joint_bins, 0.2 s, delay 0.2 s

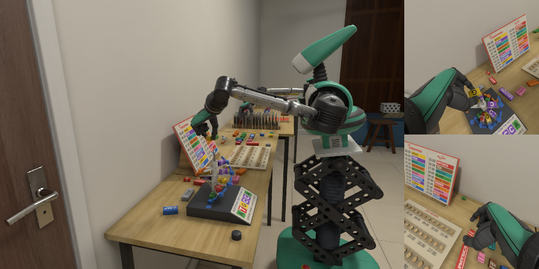R joints 121 95 -110 119 -79 49 -158, 464 -290 182, -6 44 -89, 99 13 0, 25, tips 15 19 124, 15 74 125, 7 43 74, -10 40 66, -21 39 60. L joints 126 89 -99 75 119 -82 -19, 467 511 277, -10 -34 -93, -97 25 1, 6, tips 16 -32 124, 16 -60 125, 7 -46 63, -10 -43 56, -22 -42 51. Torso joints 211. Base. Camera 203 1373 519, 31 -92 -25, -95 -31 -4

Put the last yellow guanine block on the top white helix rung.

116 107 121 97 126 107 139 66 128 128 128 128 128 128 128 128 128 128 128 128 128 128 128 113 113 113 102 150 120 85 0 128 128 128 128 128 128 128 128 128 128 128 128 128 128 128 128 128 128 128
